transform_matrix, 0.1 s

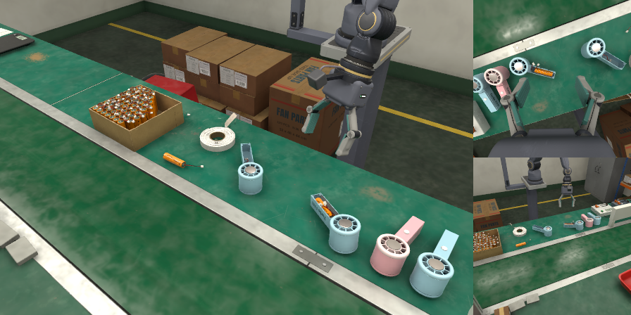R 493 105 187, 35 -12 -93, -29 -96 2, 80. Camera 1066 347 622, -61 -49 -62, -62 79 -2
matrix: 0.893 -0.287 0.346 0.493 -0.261 -0.958 -0.120 0.105 0.365 0.017 -0.931 0.187; gripper: 0.080

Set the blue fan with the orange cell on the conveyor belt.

matrix: 0.906 -0.143 0.399 0.498 -0.123 -0.990 -0.074 0.109 0.405 0.018 -0.914 0.178
